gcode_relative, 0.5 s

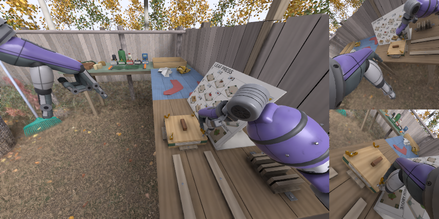R 520 -167 78, 4 -10 -99, 94 35 0, 3, tips 15 33 125, 16 58 126, 7 45 63, -10 43 55. L 424 207 270, 0 0 -100, -72 69 0, 72, tips 15 13 123, 15 -106 124, 6 -44 74, -10 -40 66. Base. Head 0 35. Camera 196 0 410, 82 0 -57, 0 -100 0

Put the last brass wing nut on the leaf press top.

T1 G91 G1 X0.1 Y-0.1 Z-6.7 A0.0 B0.0 C0.0 S0.0
T2 G91 G1 X0.0 Y0.0 Z0.0 A0.0 B0.0 C0.0 S72.4
